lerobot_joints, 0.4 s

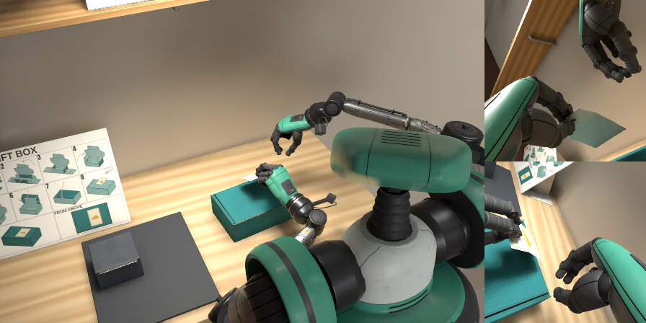R joints 84 47 -76 89 90 -50 -9, 595 -114 1049, 12 13 -98, 66 73 18, 11, tips 15 34 125, 23 59 125, 7 59 125, -10 41 66, -22 39 59. L joints 35 9 -66 97 -72 -82 78, 541 -11 1035, 89 29 -36, -36 -5 -93, 0, tips 15 -41 124, 23 -52 125, 7 -52 125, -10 -43 56, -22 -42 51. Torso joints 298. Base. Camera -410 470 1912, 72 -32 -61, -43 -90 -4
{"right_j1.pos": 84.3, "right_j2.pos": 47.4, "right_j3.pos": -76.0, "right_j4.pos": 89.4, "right_j5.pos": 90.0, "right_j6.pos": -49.8, "right_j7.pos": -9.4, "right_grip.pos": 11, "right_thumb_x.pos": 14.8, "right_thumb_y.pos": 33.7, "right_thumb_z.pos": 124.7, "right_index_x.pos": 23.3, "right_index_y.pos": 59.4, "right_index_z.pos": 125.2, "right_middle_x.pos": 6.5, "right_middle_y.pos": 59.1, "right_middle_z.pos": 125.2, "right_ring_x.pos": -9.9, "right_ring_y.pos": 40.6, "right_ring_z.pos": 65.6, "right_little_x.pos": -21.7, "right_little_y.pos": 39.5, "right_little_z.pos": 59.1, "left_j1.pos": 35.3, "left_j2.pos": 9.1, "left_j3.pos": -66.2, "left_j4.pos": 96.6, "left_j5.pos": -72.1, "left_j6.pos": -81.9, "left_j7.pos": 77.7, "left_grip.pos": 0, "left_thumb_x.pos": 15.0, "left_thumb_y.pos": -40.9, "left_thumb_z.pos": 123.6, "left_index_x.pos": 23.4, "left_index_y.pos": -51.8, "left_index_z.pos": 124.8, "left_middle_x.pos": 6.6, "left_middle_y.pos": -52.0, "left_middle_z.pos": 124.7, "left_ring_x.pos": -9.8, "left_ring_y.pos": -42.5, "left_ring_z.pos": 56.0, "left_little_x.pos": -21.8, "left_little_y.pos": -41.6, "left_little_z.pos": 51.3, "t1.pos": 297.5, "forward.pos": 0.0, "left.pos": 0.0, "turn_left.pos": 0.0}

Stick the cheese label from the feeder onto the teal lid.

{"right_j1.pos": 84.2, "right_j2.pos": 47.4, "right_j3.pos": -75.9, "right_j4.pos": 89.3, "right_j5.pos": 90.1, "right_j6.pos": -49.8, "right_j7.pos": -9.6, "right_grip.pos": 11, "right_thumb_x.pos": 14.8, "right_thumb_y.pos": 33.8, "right_thumb_z.pos": 124.7, "right_index_x.pos": 23.8, "right_index_y.pos": 58.8, "right_index_z.pos": 125.6, "right_middle_x.pos": 6.6, "right_middle_y.pos": 59.3, "right_middle_z.pos": 125.3, "right_ring_x.pos": -9.9, "right_ring_y.pos": 39.9, "right_ring_z.pos": 65.3, "right_little_x.pos": -21.2, "right_little_y.pos": 39.5, "right_little_z.pos": 58.2, "left_j1.pos": 35.8, "left_j2.pos": 6.8, "left_j3.pos": -66.8, "left_j4.pos": 94.0, "left_j5.pos": -72.5, "left_j6.pos": -82.0, "left_j7.pos": 78.3, "left_grip.pos": 0, "left_thumb_x.pos": 16.3, "left_thumb_y.pos": -50.5, "left_thumb_z.pos": 120.6, "left_index_x.pos": 22.2, "left_index_y.pos": -46.7, "left_index_z.pos": 122.8, "left_middle_x.pos": 5.9, "left_middle_y.pos": -46.1, "left_middle_z.pos": 121.8, "left_ring_x.pos": -10.6, "left_ring_y.pos": -42.4, "left_ring_z.pos": 56.0, "left_little_x.pos": -21.3, "left_little_y.pos": -40.8, "left_little_z.pos": 51.7, "t1.pos": 297.8, "forward.pos": 0.0, "left.pos": 0.0, "turn_left.pos": 0.0}
